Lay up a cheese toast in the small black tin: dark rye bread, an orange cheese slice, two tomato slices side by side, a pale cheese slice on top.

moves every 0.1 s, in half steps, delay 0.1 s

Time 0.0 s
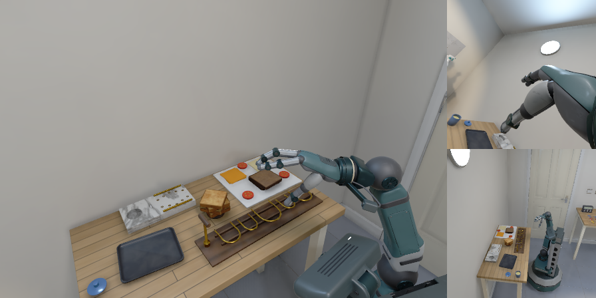C530 R524596370416554499446417511096t515488623i521606624m504606625e613676369

hold
R500498500
R500492500e500494500
R500486500e503486500
R500480500e503478500
R500474500e503472500
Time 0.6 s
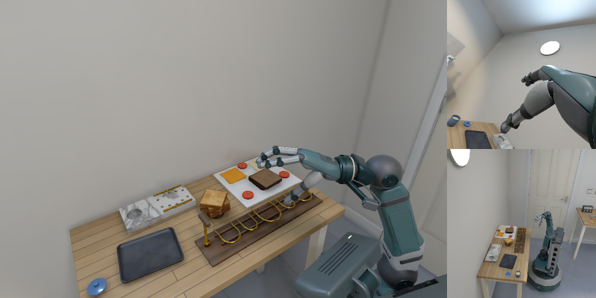C530 R524594370416554499446417511096t515488623i521606624m504606625e612674369

R500466500e503466500
R500460500e500460500
R500454500e494458500
R500450500e486456501
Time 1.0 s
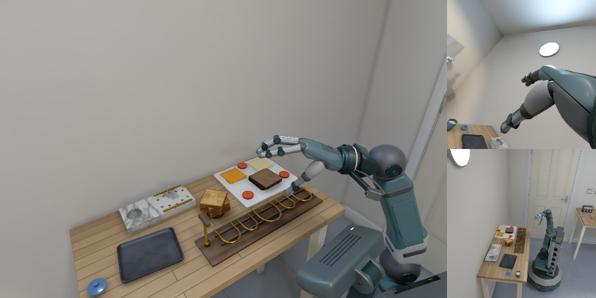C530 R524587370416554499446417511096t515488623i521606624m504606625e612667369

R500450500e483456501
R500454500e489458501
R500458500e497460500
R500460500e500460500
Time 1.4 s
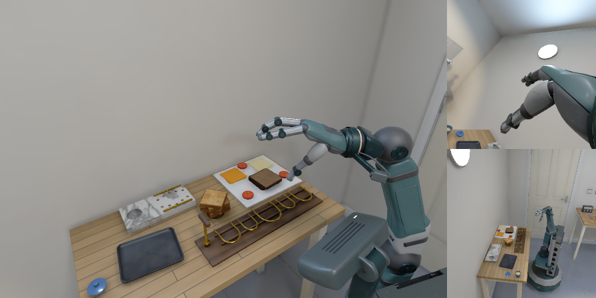C530 R524575370416554499446417511096t515488623i521606624m504606625e609655369

R500460500e500460500
R500460500e503460500
R500460500e503460500
R500460500e506460500
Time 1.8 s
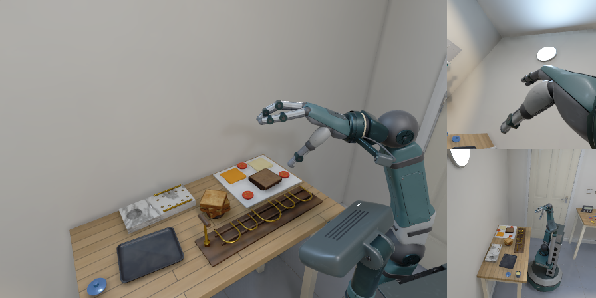C530 R523567370416554499446417511096t515488623i521606624m504606625e609647369

R500458500e503458500
R500456500e497458500
R500458500e500458500
R500460500e506460500
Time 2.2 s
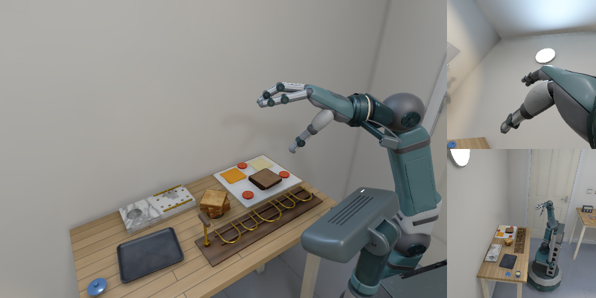C530 R523557370416554499446417511096t515488623i521606624m504606625e609637369

R501458501e500458500
R500458500e497458500
R500460500e503460500
R500460500e506460500
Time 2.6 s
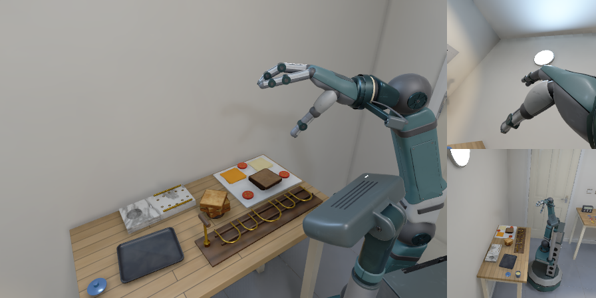C530 R523549370416554499446417511096t515488623i521606624m504606625e609630369

R500458500e500458500
R500458500e500458500
R500456500e497458500
R501458501e503458500
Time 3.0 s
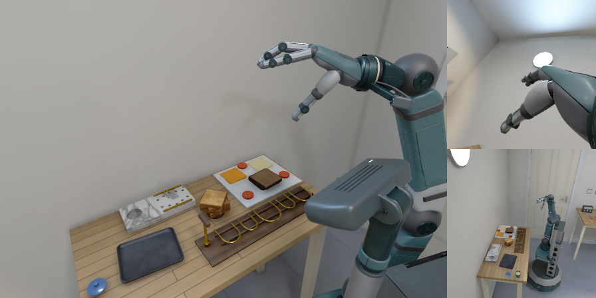C530 R524539370416554499446417511096t515488623i521606624m504606625e609619369

R500458500e503458500
R501456499e500458500
R500456500e497458500
R500458500e500458500
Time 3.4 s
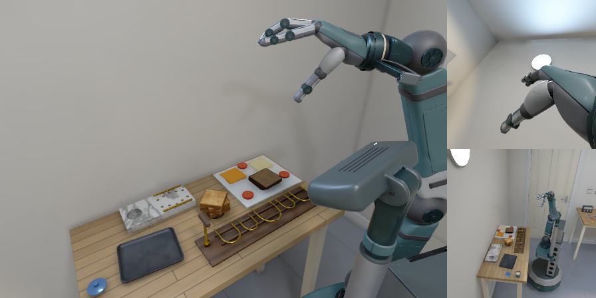C530 R524531370416554499446417511096t515488623i521606624m504606625e609612369

R500460500e503458500
R500460500e503460500
R500460500e503460500
R500460500e503460500
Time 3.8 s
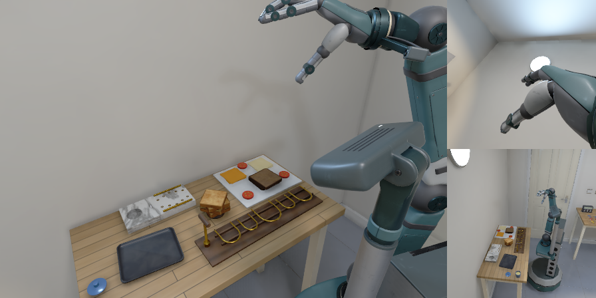C530 R524521370416554499446417511096t515488623i521606624m504606625e610601369

R500456500e497458500
R500456500e497458500
R500460500e503458500
R501460501e503460500
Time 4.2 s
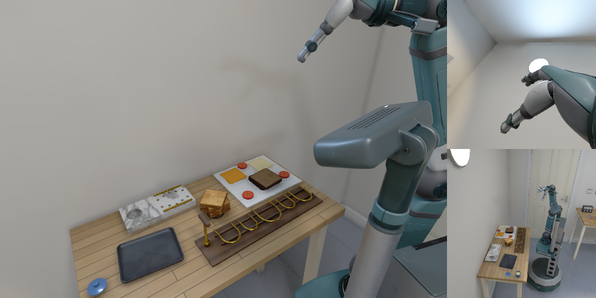C530 R523513370416554499446417511096t515488623i521606624m504606625e609594369

R501460501e503460500
R500464500e511462499
R500470500e524464500
R501478499e517472499
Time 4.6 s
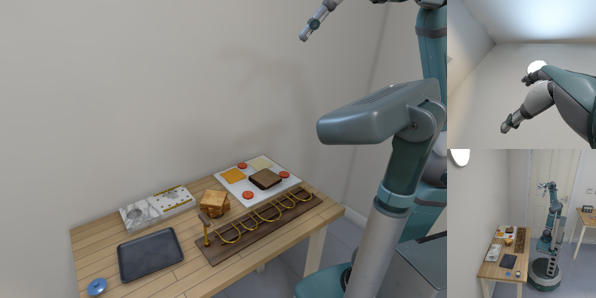C530 R523505370416554499446417511096t515488623i521606624m504606625e610585369

R500486500e506484500
hold
hold
hold
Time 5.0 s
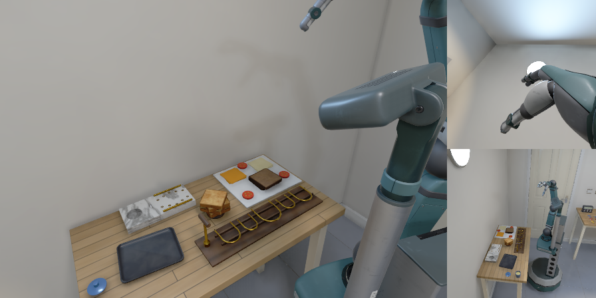C530 R523501370416554499446417511096t515488623i521606624m504606625e613581369

hold
R496500504
R476514518501508496500
R451532540501514490500
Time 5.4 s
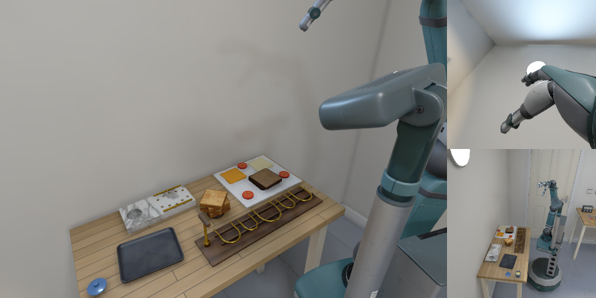C530 R522503371417555501445417512096t515488623i521606624m504606625e612581369

R438544554501518487500
R436552566502520486500
R440554570501520487500
R446554572501520487500
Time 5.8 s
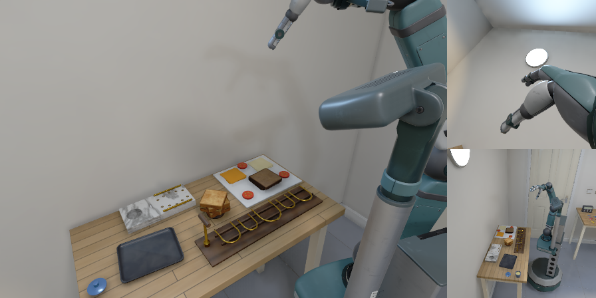C530 R510512383423562511440422518096t515488623i521606624m504606625e610581367

R452556575499518486500
R456558579499518486500
R463560580499518486500
R469562582499518486500
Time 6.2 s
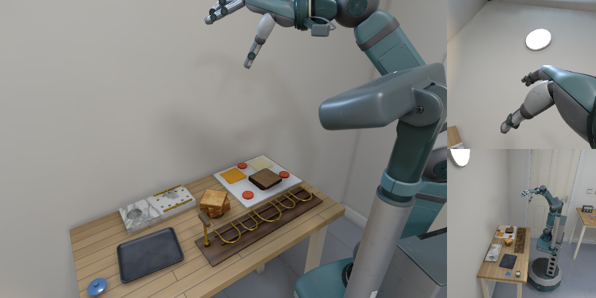C530 R499527401433571522435430528096t515488623i521606624m504606625e605580366

R473564584498518487500
R478564585498518487500
R483566584498516487500
R488568586498516487500
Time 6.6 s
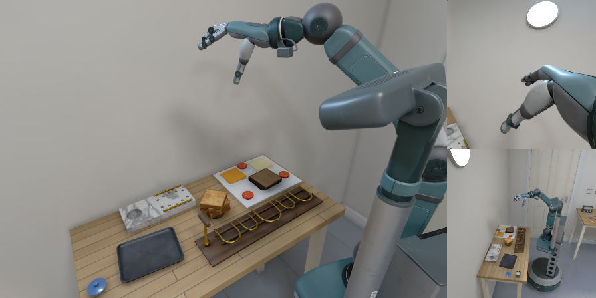C530 R494539417442577527433436537096t515488623i521606624m504606625e603580366

R495570584496516486500
R499570582496516486500
R503572581495516488500
R507572579495514488500
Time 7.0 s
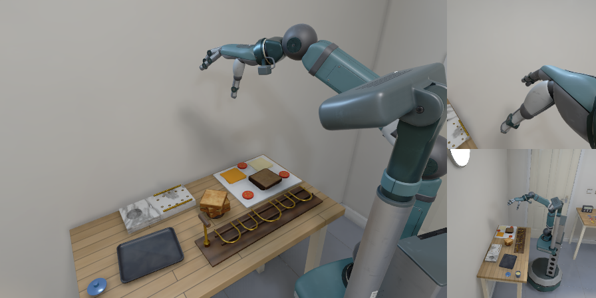C530 R493557437454583531432445548096t515488623i521606624m504606625e599579368

R514572577497514489500
R517576577495514488500
R520578574495514488500
R524578572494514489500
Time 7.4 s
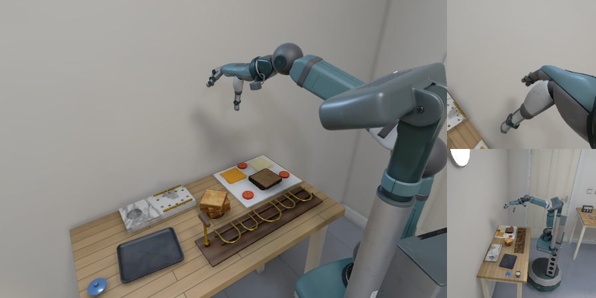C530 R496574453466588532433453557096t515488623i521606624m504606625e596579369

R529578566494514489500
R532580563492512488500
R535582563492512488500
R539584562492512488500
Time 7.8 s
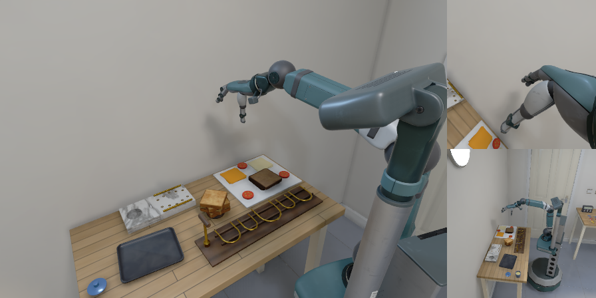C530 R503592466476592530435462566096t515488623i521606624m504606625e594579372

R541586556492512488500
R543584551491512489500
R545584546491512489500
R548586543491510489500
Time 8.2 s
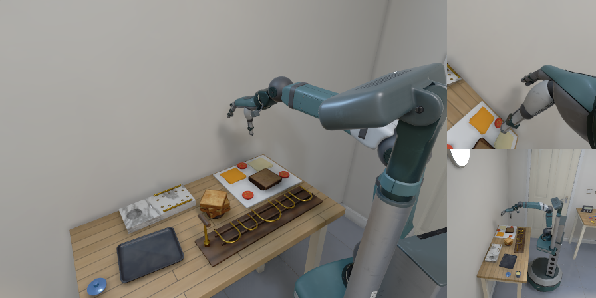C530 R510608476485596525438471573096t515488623i521606624m504606625e593580374

R550588537491510489500
R550588531491510489500
R551590527490510491500
R551592524488508489500
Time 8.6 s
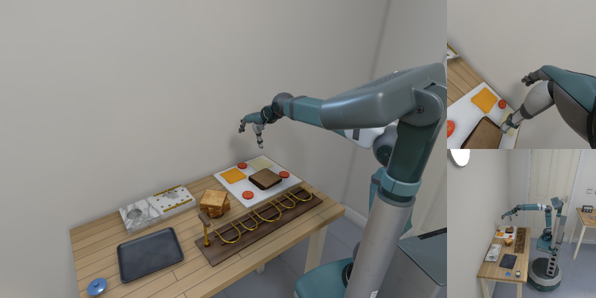C530 R521628483494598519442481579096t515488623i521606624m504606625e591580377

R550592516488508489500
R549592509488506489500
R544584502490506491500
R537574498491504492500
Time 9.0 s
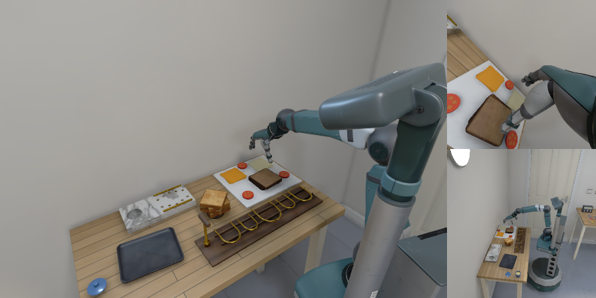C530 R531648485503599510445493583096t515488623i521606624m504606625e590580381

R529560494493502493500
R519544493494500495500
R510524495496500496500
hold
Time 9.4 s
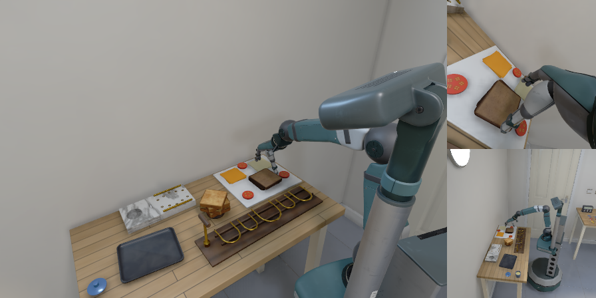C530 R537660483507600505446500584096t515488623i521606624m504606625e589581383

hold
hold
Rt501490496i501512494m500514497
hold
Ri501511495m500512498
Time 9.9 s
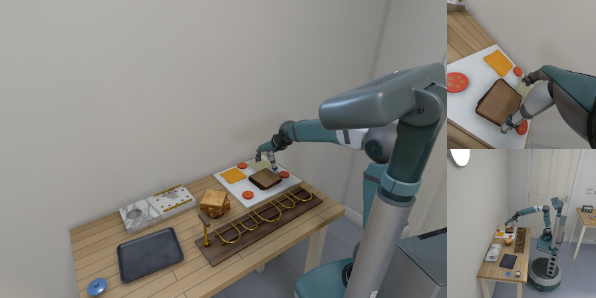C530 R537660483507600504446500584096t515486622i521608623m504609625e589581383

Rm500505499
hold
hold
hold
